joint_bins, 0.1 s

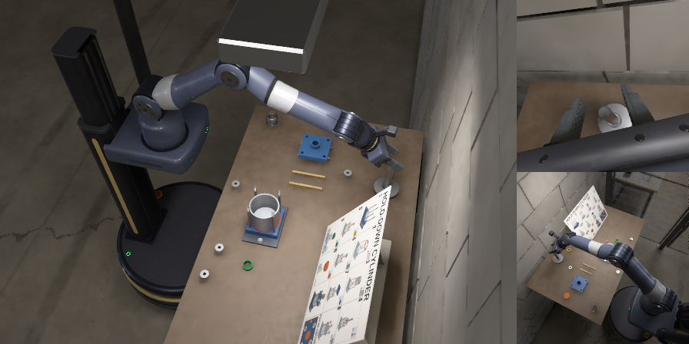R joints 6 61 45 32 36 135, 827 -16 165, 67 24 -70, 33 -94 0, 50. Torso joints 532. Base. Camera 755 -1036 1345, -21 58 -78, 96 27 -5

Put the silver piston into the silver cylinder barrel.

128 128 131 130 125 125 116 128 128 128 128
